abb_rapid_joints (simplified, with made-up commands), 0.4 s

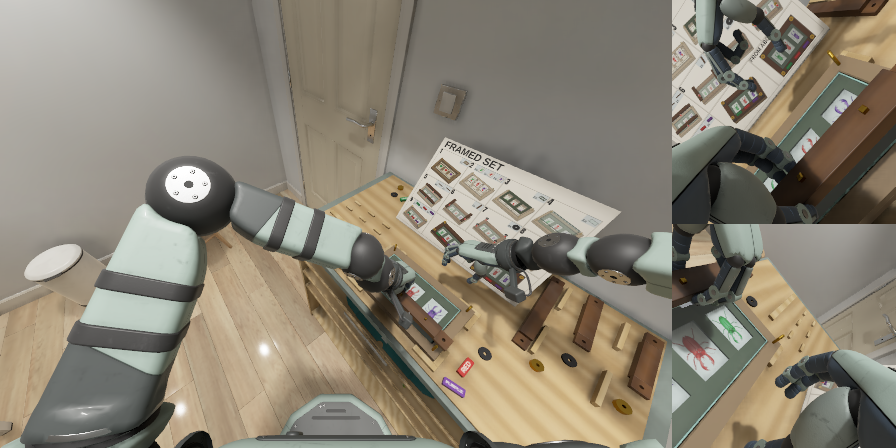R joints 169 45 -15 126 3 -12 -72, 423 -305 969, 1 2 -100, 81 59 2, 52, tips 12 9 105, 20 74 106, 5 74 105, -8 34 56. L joints 119 -5 67 109 40 13 -27, 385 -152 937, 0 0 -100, -62 78 0, 24, tips 12 -20 104, 20 -56 105, 5 -56 105, -9 -36 47. Torso joints 717. Base. Head 0 47. Camera 133 -5 1450, 68 0 -73, 0 -100 0
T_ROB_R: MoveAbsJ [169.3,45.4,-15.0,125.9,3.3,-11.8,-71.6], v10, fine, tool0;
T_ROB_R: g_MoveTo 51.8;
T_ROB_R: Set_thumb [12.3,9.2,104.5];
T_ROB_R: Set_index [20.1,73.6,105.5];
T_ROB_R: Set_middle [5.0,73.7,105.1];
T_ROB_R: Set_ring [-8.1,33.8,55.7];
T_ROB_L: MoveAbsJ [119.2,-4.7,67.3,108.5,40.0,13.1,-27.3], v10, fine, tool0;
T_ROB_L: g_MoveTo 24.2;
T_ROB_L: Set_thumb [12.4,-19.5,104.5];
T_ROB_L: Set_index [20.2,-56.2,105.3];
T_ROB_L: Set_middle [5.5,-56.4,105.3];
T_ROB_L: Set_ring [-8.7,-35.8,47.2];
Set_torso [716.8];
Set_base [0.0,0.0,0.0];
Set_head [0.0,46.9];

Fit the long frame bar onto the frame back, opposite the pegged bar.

T_ROB_R: MoveAbsJ [170.3,29.3,-49.5,132.2,-31.5,-17.3,-81.6], v400, fine, tool0;
T_ROB_R: g_MoveTo 42.7;
T_ROB_R: Set_thumb [12.2,14.0,104.5];
T_ROB_R: Set_index [20.1,66.5,105.6];
T_ROB_R: Set_middle [5.1,66.7,105.2];
T_ROB_R: Set_ring [-8.1,33.8,56.1];
T_ROB_L: MoveAbsJ [118.8,-5.4,67.1,108.0,40.0,13.0,-27.5], v10, fine, tool0;
T_ROB_L: g_MoveTo 9.7;
T_ROB_L: Set_thumb [15.4,-45.5,95.5];
T_ROB_L: Set_index [17.9,-43.2,101.3];
T_ROB_L: Set_middle [5.2,-43.3,100.2];
